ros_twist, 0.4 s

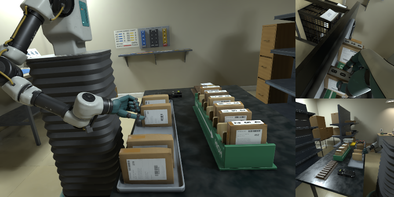R 340 -280 802, 91 0 -41, 1 100 1, 14, tips 15 26 124, 15 68 126, 6 43 73, -10 40 65, -21 40 58. Base. Camera 434 -962 1093, -9 95 -31, 99 7 -9

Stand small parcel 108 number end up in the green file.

twist: {linear: {x: 0.046, y: 0.000, z: 0.082}, angular: {x: 0.00, y: 0.20, z: 0.00}}
gripper: {position: 0.000}
thumb: {thumb_x: 0.001, thumb_y: 0.007, thumb_z: -0.001}
index: {index_x: 0.001, index_y: -0.007, index_z: -0.001}
middle: {middle_x: 0.000, middle_y: 0.000, middle_z: -0.007}
ring: {ring_x: 0.000, ring_y: 0.000, ring_z: -0.006}
little: {little_x: 0.002, little_y: 0.001, little_z: -0.006}
cmd_vel: {linear: {x: 0.000, y: 0.000}, angular: {z: 0.000}}
